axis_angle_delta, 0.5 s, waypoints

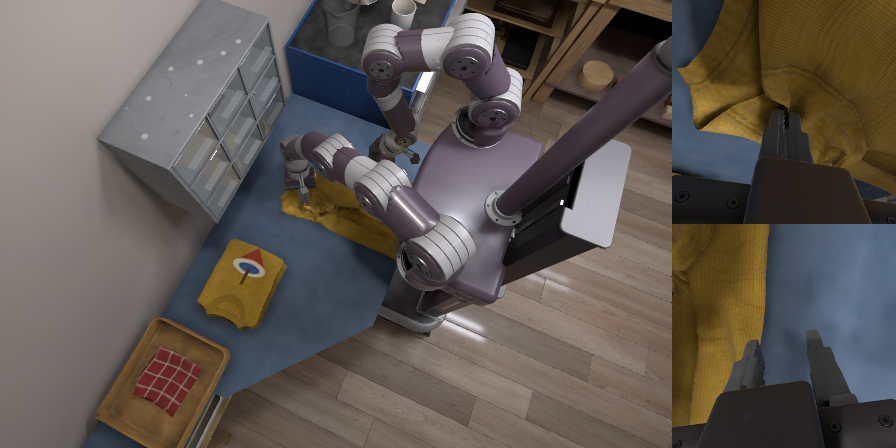R 298 -130 871, 32 12 -94, 33 -94 0, 41. L 463 36 793, -21 24 -95, -87 -48 7, 3. Base. Camera 164 445 1957, 13 -30 -94, -91 -41 0

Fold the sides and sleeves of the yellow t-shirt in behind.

right position: 0.0 0.0 0.0
left position: 0.2 0.2 0.1; rotation: -0.91 -0.39 -0.16 0.5; gripper: 0.8
base: 0.0 0.0 0.0
